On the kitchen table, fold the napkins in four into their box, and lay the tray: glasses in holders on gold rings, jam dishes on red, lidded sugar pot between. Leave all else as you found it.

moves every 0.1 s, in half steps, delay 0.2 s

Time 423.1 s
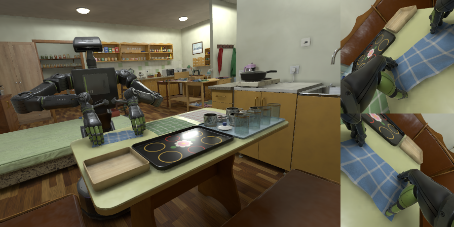C513 R402579468501600500557500418096t515488623i521604625m504609625r487604622l473600605e312527475 L446578488501600497463503593083t515502624i521406626m504402625r487407622l472406607e470551579

Rt500509503i500493502 Li500503500
Rt500505501i500497500m500496500 Lt500496500r500502500l500502501
Rr500498500l500499501 Lt500498500
Rt501500500i500500499 Lt500499500r500502500
Ri500500499 Lt500500499r500502500l500501500
R497508503i500501499l500499500 Lt500501500i500500499
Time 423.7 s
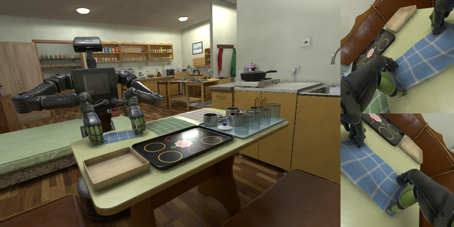C513 R402579467501600500557500418091t515493624i521597627m504602625r488597622l472598606e312527475 L446578489500600498463502593074t515496625i521410626m504404625r487410622l472409609e470551578

Rt501500500i500501499 Ll500501500
R497506503i500501499 L500502503t500499500m500502500r500502500l500501500
R497502503i500501499 L500498503t500500499
R497492503 L500490503
R497482503t500499500i500502499 L500478503t500499500i500501500m500503500r500501500l500501500
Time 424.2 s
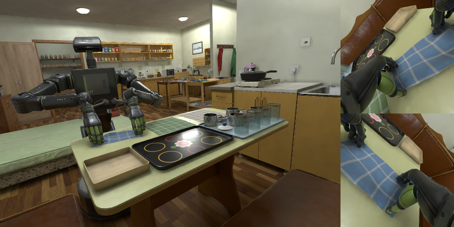C513 R402579467501600500557500418092t515493624i521597627m504602625r488596622l473593608e312527475 L446578488500600498463502593074t515496625i521410625m504404625r487412622l472411609e470551578

R500470503501498502500i500505498r500501500l499505498 L503468503t500500501m500502500r500500499l500500501
R501466504500494500500i500508498r500503500l499506498 L505462506t500501500i500500501r500497500l500499500
R505468506500488500500m500499500r500505500l500506497 L510460515t500504500i500497500m500499500r500493500l500495499
R511472506500482500500t500502500m500497500r500502500 L517460522t500502500i500498500m500501501r500495500l500496499
R515476508498474501500t500503500i500499499m500497500 L522460526500498500500
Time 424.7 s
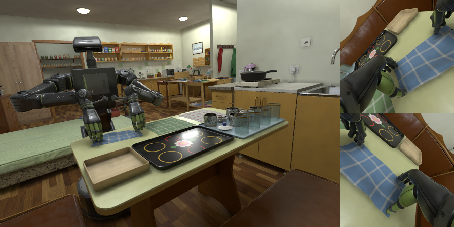C513 R402574468500600501558501419093t515492624i521597627m504602625r488597622l472596607e312525474 L447572489500600498463502593072t515496625i521410625m504407625r487413621l472411609e471549577

R516478510498470501500t500505500i500497500m500495500r500497500l500499501 L528460529t500498500i500502500m500503500r500502500l500501500
R518478508500468500500i500496500m500496500r500497500 L528458532501498502500t500496500m500501500
R517480507500468500500i500499500m500499500r500495500l500496502 L529458533503498500500t500499500m500501500r500501500l500502501
R515480508500468500500t500507501i500496501m500498500 L529460533t500497500i500502500m500501500r500502500
R516478510500468500500t500505500i500496500m500495500r500496500l500497501e502480496 L528460532500498500500t500499500r500501500l500499500
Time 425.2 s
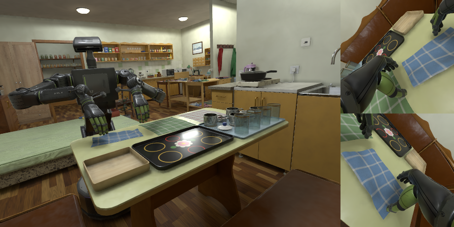C513 R407568470499600500578501437085t515497624i521598626m504597625r488597622l472598606e312521473 L454561497500600499462501592071t515496624i521410625m504409625r487410622l473411609e477543583

R516478510500468500500r500496500l500498501 L526460533501496502500t500498500r500504500l500501500
R516480510500468500500t500502499i500496499m500495500r500496500l500497501 L529458533t500492500i500504500m500503500r500505500l500503500
R516480510502468499500t500503499m500495500r500496500l500496502 L529458533t500496500i500504500m500505500l500502500
R518480508500468500500t500505500i500496500m500495500r500496500l500495502 L528458532502498499500t500496500i500505500m500505500r500504500l499500499
R518480508500468500500t500505500i500495500m500495500r500495500l500495501 L528458532m500505500l499498499
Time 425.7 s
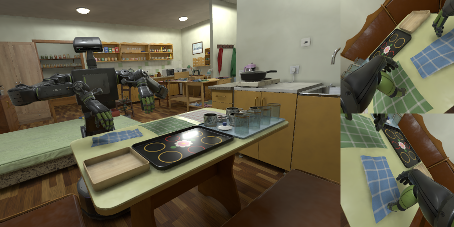C513 R411563472499600500593501463073t515503624i521592625m504591625r488590622l473593608e313517472 L462550506500600500460500591063t515491624i521414625m504411625r487414622l473415610e482538590

R516480510500466500500t500506500i500495500m500495500r500495500l500494500 L529458533501498502500t500497500m500501500r500503500l499500498
R514480509500470500500t500504500i500495500m500496500r500496500 L525462531501498502500t499500500i500501500m500501500r500501500l499498498e513474523
R512482508500474500500t500502500i500499500m500499500r500497500l500498500 L521466527t500497500i500503500m500501500r500502500l499500498e511476522
R508486506500480500500t500507500i500496500m500498500 L517474520500498500500t500499500i500501500l500499499
R504492505500488500500t500501500i500499500m500499500 L511484512t500496500i500502500l500501500
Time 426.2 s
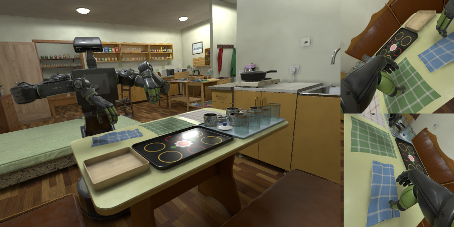C513 R416558474499600500599501489059t515510624i521586625m504584625r488584622l473585609e317515472 L468541513499600500458499591056t515488624i521417625m504416625r487418622l473417610e485532595

R501496502500494500500t500507500i500495500m500497500 L504490507t500499500m500501500
Rt500498500i500499500m500499500 Lt500497500i500502500m500501500
Lt500501500i501500500m500502500
L497498500m500502500
Li500499500
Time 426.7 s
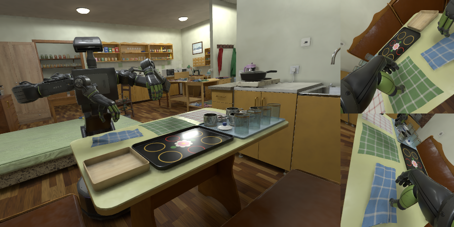C513 R417556474499600499600501500052t515515624i521582625m504581625r488582622l473584609e319515472 L471537516499600500457499590051t515485624i521420625m504418625r487419622l472417609e486530598

hold
R497498500
R494498500 L497498500
hold
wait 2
R497500500500502500500
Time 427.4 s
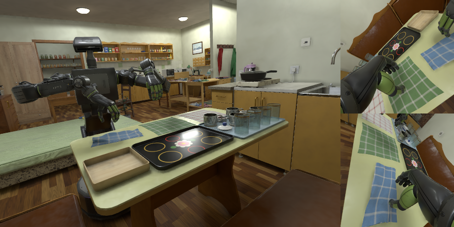C513 R417556474499600499600501500054t515512624i521582625m504582625r488582622l473584609e318515472 L471538516499600500457499590052t515486624i521419625m504419625r487419622l472417609e486530598

R494500500500506500500i500499500
R492502499500514500500
R487504498499520498500r500499500
R485506498499526498500
R482508497500528497500t500501500l500499500
R482510497502530499500m500499500
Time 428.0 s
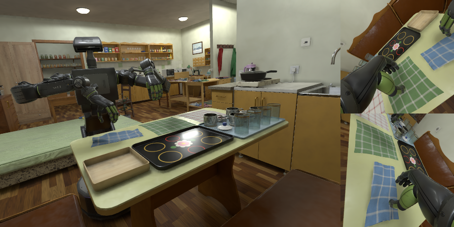C513 R416557474499600499600501490054t515512624i521581625m504582625r488582622l473584609e317515472 L471538516499600500457499590052t515486624i521419625m504419625r487419622l472417609e486530598

R482510497500530500500m500499500r500499500
R482510497499530498500i500499500e493500501
R482510497499532498500t500501500e492496499
R482508497500532500500m500499500e494500500
R480508499500530500500t500501500r500499500l500499500
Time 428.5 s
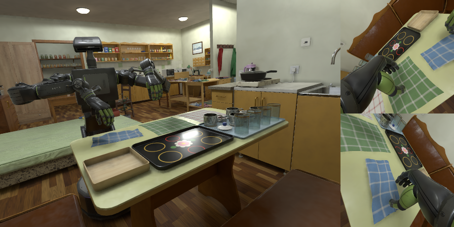C513 R411561473500600500592500461053t515513624i520581625m504581625r488581622l473583609e312516472 L471538516499600500457499590052t515486624i521419625m504419625r487419622l472417609e486530597

R482506497499530498500i501499500 L497496500
R482510497500530500500t500501500
R482510497500530500500i500499500m500499500
R483508499500530500500l500499500
R483508499500530500500i500499500
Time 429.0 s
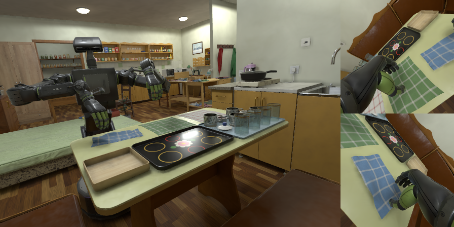C513 R406564472500600500577500436051t515514624i521580625m504580625r488580622l473582609e311518473 L471537516499600500457499590052t515486624i521419625m504419625r487419622l472417609e486530597

R482510497499530498500t500501500r500499500
R482510497499530498500
R482510497500528500500
R486512499500524500500
R489514499500520500500t500501500
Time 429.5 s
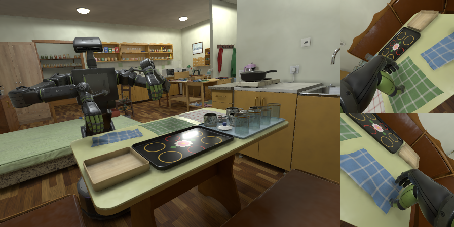C513 R402566471501600499558499419049t515515624i521579625m504579625r488580622l473581609e312520473 L471537516499600500457499590052t515486624i521419625m504419625r487419622l472417609e486530597

R492518499500512500500t499500500m500499500
R494522500500506500500
R496524501e501504502
R497524503e501504502
R498520501
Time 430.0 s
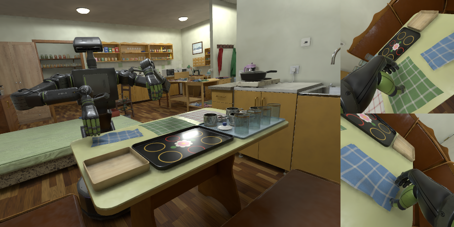C513 R400572470501600500545500411048t515515624i521579625m504578625r488579622l473581609e313524474 L471538516499600500457499590052t515486624i521419625m504419625r487419622l472417609e486530597

R498518501
R498512501
R498506501
R498502501
hold
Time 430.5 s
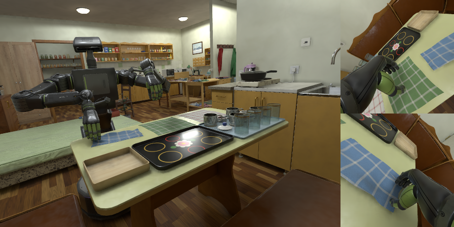C513 R400577471501600500545499411048t515515624i521579625m504578625r488579622l473581609e313525474 L471538516499600500457499590052t515486624i521419625m504419625r487419622l472417609e486530597

hold
hold
Rm500501501
R497502500
R497504500
R497506500
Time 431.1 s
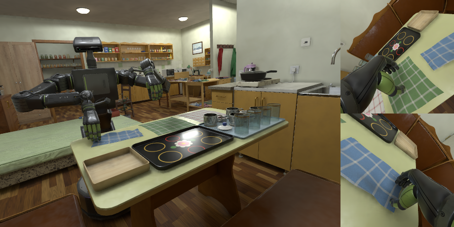C513 R400577471500600500545499411048t515515624i521579625m504578625r488579622l473581609e313526474 L471538516499600500457499590052t515486624i521419625m504419625r487419622l472417609e486530597

R498506501m500500499
R498506501
R498506501t501500500
hold
hold
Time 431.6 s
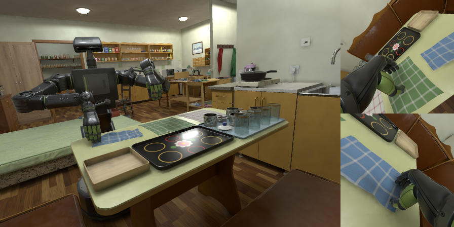C513 R400579470501600500545499411048t514515624i521579625m504579625r488579622l473581609e313526474 L471537516499600500457499590052t515486624i521419625m504419625r487419622l472417609e486530597

hold
Rt501500501m500500501
hold
Rt502501501
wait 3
R498504501500500500500
R498504501501500502500
hold
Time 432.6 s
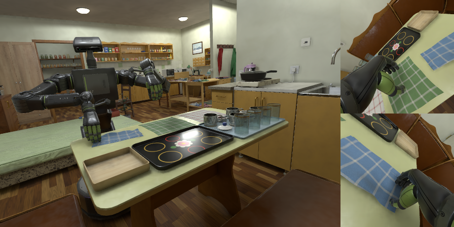C513 R400579470500600500545500411048t514515625i521579625m504578626r488579622l473581609e313526474 L471537516499600500457499590052t515486624i521419625m504419625r487419622l472417609e486530597

Rt502501500
Rt502501499
hold
hold
hold
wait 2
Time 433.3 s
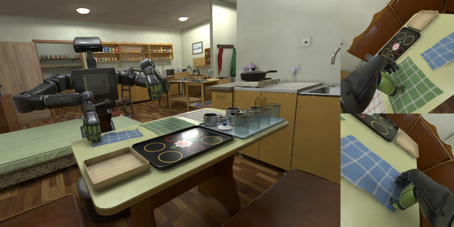C513 R400579470500600500545500411047t516516624i521579625m504578625r488579622l473581609e314526474 L471537516499600500457499590052t515486624i521419625m504419625r487419622l472417609e486530597

Rt500497500i500502500m500503500r500502500l500502500
R499504498
Rt500494501i500504500m500506500r500503500l500503500
R500504497i500504500
R500504497t500493500i499506500m500508500r500504500l500503500
R500504497t500493500i500504500
R499504498t500491500i500504500m500507500r500504500
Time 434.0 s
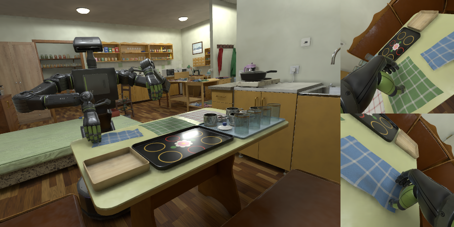C513 R400579470500600500545500411056t516512625i521583625m504582625r488582622l472585609e314526474 L471537516499600500457499590052t515486624i521419625m504419625r487419622l472417609e486530597

R497504497m500506501l500502500
R499504496t500490500i500507500m500507501r500504500l501502500
R500504497t500491499i500506500
R499506498t500490499i500507500m500508500r500504500l500504499
R497504497t500492499i500502500
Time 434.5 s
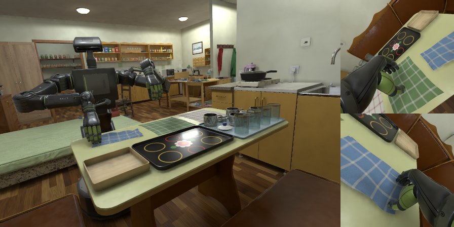C513 R401579468500600500545500411068t515505625i521588625m504589625r488588622l473589609e314526474 L471537516499600500457499590052t515486624i521419625m504419625r487419622l472417609e486530597

R497504497i500499500
R497504497t500506501i500497500m500499501r500495500l500497501
Rt500515501i500494500m500495500
R497504500t500522501i500492501m500493501
Rt501519500i500492500m500493500l500499500
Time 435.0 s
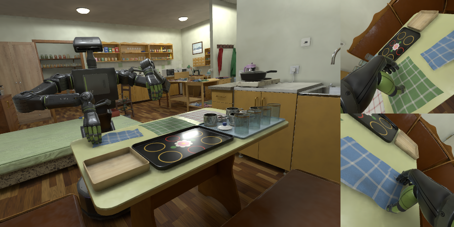C513 R401579468500600500545500411077t515499624i521590625m504592625r488588622l473590609e314526474 L471538516499600500457499590052t515486624i521419625m504419625r487419622l472417609e486530597

Rt501512499m500494500r500497500l500497499
Ri500496499m500494500r500494500l500495499
Ri500496499m500493500r500491500l499493499
Rt500501500i500496500m500494500r500492500l499494500
Rm500495500r500494500l500495500
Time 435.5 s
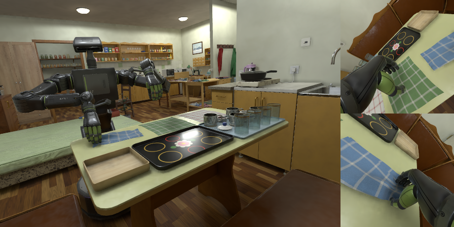C513 R401579468500600500545500411049t516518624i521581625m504583625r488582622l473582609e314526474 L471538516499600500457499590052t515486624i521419625m504419625r487419622l472417609e486530597

Rt500499500r500496500l500496500
Rm500497500r500497500
Ri500498500l500498500
Rr500498500
Ri500499500r500500499
R495500504t499495501i500504501m500504501r500506500l501503501
R495492504t499491501i500507501m500508501r500512500l500511500
R496482501t500489500i500509500m500510500r500515500l500515499
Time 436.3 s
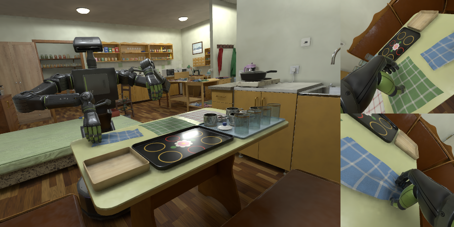C513 R401579468500600500545500411045t516518624i521578625m504577625r488572622l472574609e314526474 L471537516499600500457499590052t515486624i521419625m504419625r487419622l472417609e486530597

R497472500t500494500i500504499m500506500r500508500l500510499
R498468501
R500466503500496500500t500502500i500498500m500498500r500499500l500498500
R501466502500490500500t500502500m500498500
R501464502500482500500t500502500m500499500r500498500l500498500
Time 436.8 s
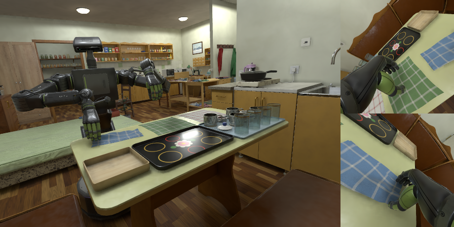C513 R401574468500600500545501411064t515507624i521586625m504586625r488587622l472589609e314524474 L471538516499600500457499590052t515486624i521419625m504419625r487419622l472417609e486530597

R503462503500476500500t500507500i500496500m500499500r500498500l500499500
R504462502499472498500t500501500i500499500r500497500l500498500
R504464502499472498500t500507500i500497500m500497500
R504468502500476500500t500501500i500499500m500499500e489474496
R503476503500482500500t500505500i500497500m500499500e493482498
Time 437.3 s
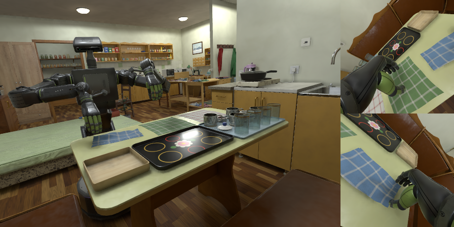C513 R402564468500600500562500422056t515512625i521583626m504584625r488583622l472585609e311519473 L471537516499600500457499590052t515486624i521419625m504419625r487419622l472417609e486530597

R501486502500488500500t500497500i501500500m500499500e494492500
R498494501i500501500
hold
hold
hold
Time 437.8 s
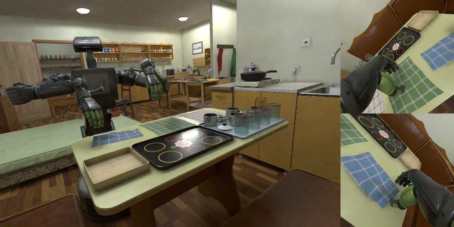C513 R403560468500600500571500430053t515513625i521581626m504582625r488583622l472585609e310516473 L471537516499600500457499590052t515486624i521419625m504419625r487419622l472417609e486530597

R500498503500498500500
R503498503500494500500t500501500i500499500r500499500l500499500
R507500505500486500500m500499500
R510500505500480500500r500499500l500499500
R514502507500474500500t500506500i500497500m500498500
R517502507500470500500t500501500i500499500m500499500r500499500l500499500
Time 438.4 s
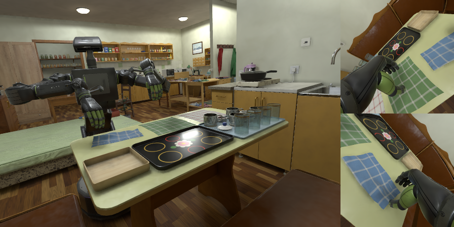C513 R405560469500600500577500437054t515512625i521581626m504581625r488582622l472584609e310516473 L471538516499600500457499590052t515486624i521419625m504419625r487419622l472417609e486530597

R515502508500468500500t500505500i500497500m500498500
R515502508502468499500t500499500i501500500m500499500r500498500l500499500
R515502508502470499500
R517502507499470498500i500500499m500499500l500499500
R517502507499470498500i499500500
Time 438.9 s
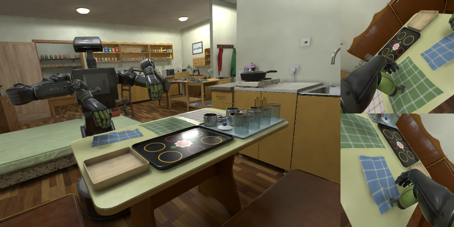C513 R409561471500600500592500461049t515515625i521579626m504580625r488580622l472582609e311517473 L471537516499600500457499590052t515486624i521419625m504419625r487419622l472417609e486530597

R515502508500468500500t500501500i499499500r500499500l500499500
R515502508500468500500t500501500
R515504508502470499500r500498500l500499500
R515504508502470499500t500505500i500498500m500498500l500499500
R516502510500468500500t500501500i501500500m500499500l500498500e521500500
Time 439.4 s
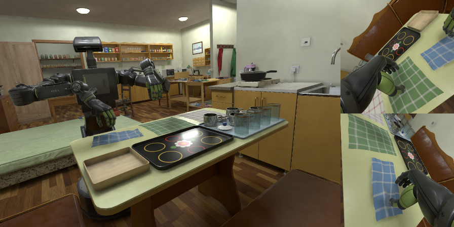C513 R414563473500600500599500489048t515515625i521578625m504579625r488579622l472581609e314518473 L471538516499600500457499590052t515486624i521419625m504419625r487419622l472417609e486530597

R516502510500468500500t500505500i500497500m500498500e524500500
R516502510500468500500t500501500i500499500m500499500r500499500e525506502
R515504508500468500500t500499500e528506502
R515502508500468500500t500498500i500499500m500499500r500499500l500499500
R515502508500470500500t500499500
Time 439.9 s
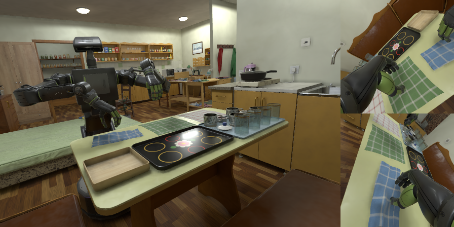C513 R418564475500600500599500516042t515519625i521576625m504577625r488577622l472579609e319519473 L471538516499600500457499590052t515486624i521419625m504419625r487419622l472417609e486530597

R515504508500472500500r500499500
R511508506500476500500
R507512505500482500500
R505518503499490498500
R501524502499494498500
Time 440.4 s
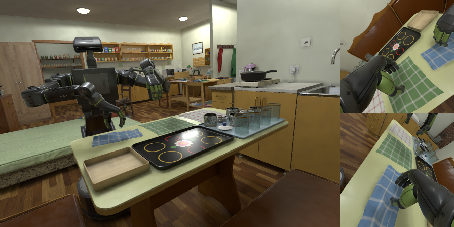C513 R423566476500600500592500540043t515518625i521575625m504576625r488576622l472578609e327521474 L471538516499600500457499590052t515486624i521419625m504419625r487419622l472417609e486530597

R498528501500498500500
R498528501
R498526501
R498522501
R497514500
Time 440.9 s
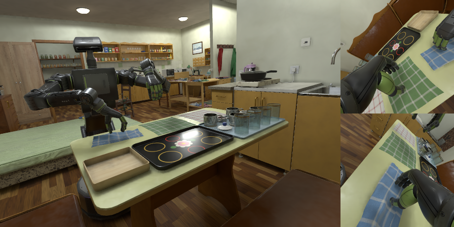C513 R423573477500600500590500543043t515518625i521575625m504576625r488576622l472578609e329524475 L471538516499600500457499590052t515486624i521419625m504419625r487419622l472417609e486530597

R497508500
hold
hold
hold
R498502501
R498510501
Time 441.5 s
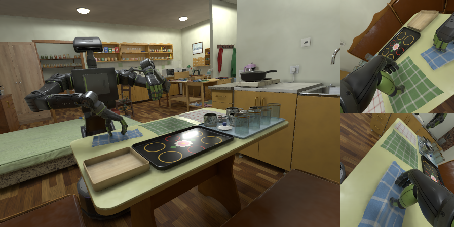C513 R423576477500600500590500543043t515518625i521575625m504576625r488576622l472578609e329527475 L471538516499600500457499590052t515486624i521419625m504419625r487419622l472417609e486530597

R497516500
R497514500
R498510501
R496512501
R496510501t500501500
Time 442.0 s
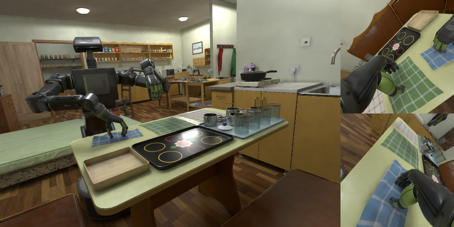C513 R424579477500600500590500543043t515517625i521575625m504575625r488576622l472578609e329528476 L471537516499600500457499590052t515486624i521419625m504419625r487419622l472417609e486530597

hold
R497508500
hold
Rt500502499i500501500
hold
R496506501
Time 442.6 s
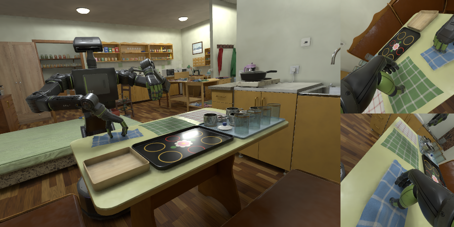C513 R424579477500600500590500543042t515518624i521575625m504575625r488576622l472578609e330528476 L471538516499600500457499590052t515486624i521419625m504419625r487419622l472417609e486530597

Rt500502500
Ri501502501
hold
Rt500501501
Rm499500501
hold
Rt499500500
Ri500501500
Rt500506500i500494500m500494500r500495500l500495500
hold
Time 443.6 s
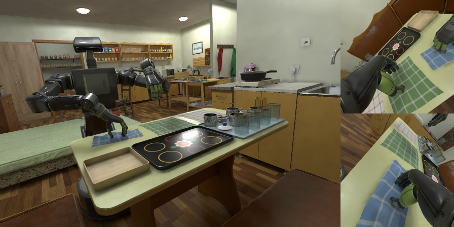C513 R424578477501600500590499543041t515519625i522575626m503575626r488576622l472578609e329528476 L471537516499600500457499590052t515486624i521419625m504419625r487419622l472417609e486530597

R496508501i500493500m501494500r500494500l500495500
Rt500506500i500493500m501494500r500494500l500495500
Rt500506500i500493500m500494500r500494500l500495500
Rt500506499i500492499m500494499r500494500l500495500
Rt500507499i500492499m500494499r500494500l500495500
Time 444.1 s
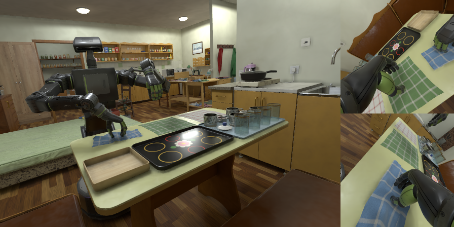C513 R424578477501600500590499543027t515525625i521567626m504566626r488567622l472570609e329528476 L471537516499600500457499590052t515486624i521419625m504419625r487419622l472417609e486530597

R496508501i499492499m500494499r500494500l500495500
Ri499493499m500495500r500494500l501495500
Rt500504500i500494499m500496500r500494500l501495500
R494506500500500500500i500494499m500496500r500494500l500495500
Rt501504500i500495500m500496500r500494500l500495500
